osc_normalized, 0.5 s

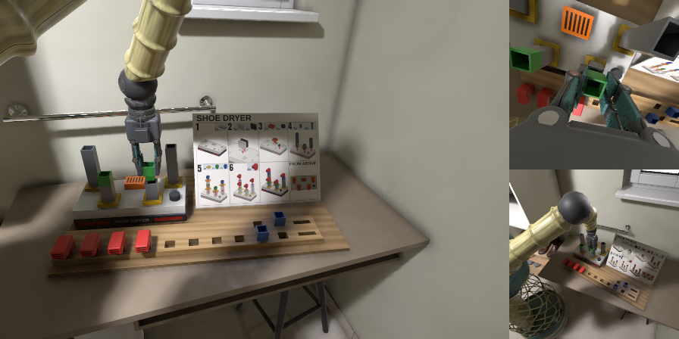R 693 -72 187, 0 0 -100, 48 -88 0, 31. Camera 72 -561 633, 83 24 -51, 32 -95 6

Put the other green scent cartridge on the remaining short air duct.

[-0.001, 0.001, -0.063, 0.000, 0.000, -0.001, 0.55]
